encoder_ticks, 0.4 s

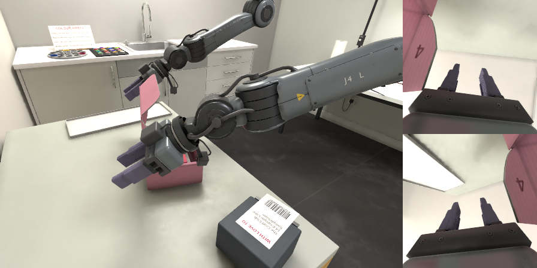R joints -25 7 -6 97 0 -15 11, 427 -229 155, 83 9 -56, -5 100 8, 48. L joints -17 19 -22 93 6 -16 20, 452 188 154, 81 -18 -56, 17 98 -8, 48. Torso joints 734. Base. Camera 421 552 441, -28 -81 -51, -95 30 4
1764,2132,1979,3148,2046,1880,2169,48,1856,2259,1801,3109,2115,1865,2275,48,734,0,0,2048

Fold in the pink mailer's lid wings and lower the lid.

1750,2116,1962,3156,2067,1883,2148,48,1842,2246,1788,3119,2137,1864,2256,48,734,0,0,2048
